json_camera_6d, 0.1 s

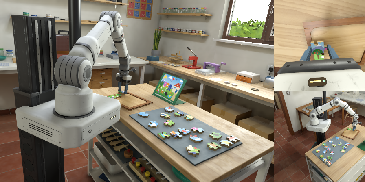R -101 0 1454, -9 95 31, 71 28 -65, 54. Base. Camera 507, 8 -95 -31
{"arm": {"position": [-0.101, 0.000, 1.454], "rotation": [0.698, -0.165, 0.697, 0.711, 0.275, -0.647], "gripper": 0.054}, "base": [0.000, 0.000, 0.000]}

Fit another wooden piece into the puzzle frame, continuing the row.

{"arm": {"position": [-0.101, 0.001, 1.455], "rotation": [0.698, -0.164, 0.697, 0.711, 0.275, -0.648], "gripper": 0.044}, "base": [0.000, 0.000, 0.000]}
